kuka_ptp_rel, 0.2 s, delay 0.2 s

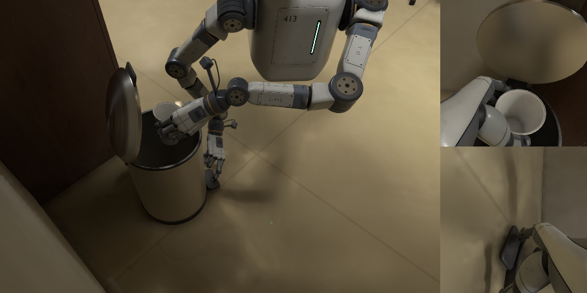R joints -17 43 -73 78 -73 -62 92, 156 -277 28, 31 -53 -79, 89 46 3, 96, tips 15 -13 123, 24 106 124, 6 107 125, -10 40 66, -21 39 60. L joints 68 -18 -91 79 53 -34 82, 253 -365 411, -50 -57 -65, -75 66 0, 68, tips 15 -6 124, 21 -89 125, 4 -89 125, -12 -84 122, -27 -85 110. Torso joints 19. Camera 900 -224 1066, -64 0 -77, 2 100 -2

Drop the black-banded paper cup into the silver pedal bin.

L: PTP_REL {A1 -0.05, A2 -0.02, A3 -0.03, A4 0.00, A5 -0.08, A6 0.01, A7 0.05}
L: GRIP(96.0)
L: SET_thumb({thumb_x 0.0, thumb_y 13.6, thumb_z -1.5})
L: SET_index({index_x 0.0, index_y -10.4, index_z 0.0})
L: SET_middle({middle_x 0.0, middle_y -13.5, middle_z 0.0})
L: SET_ring({ring_x 0.0, ring_y -13.4, ring_z 0.0})
L: SET_little({little_x 0.0, little_y -12.9, little_z -4.5})
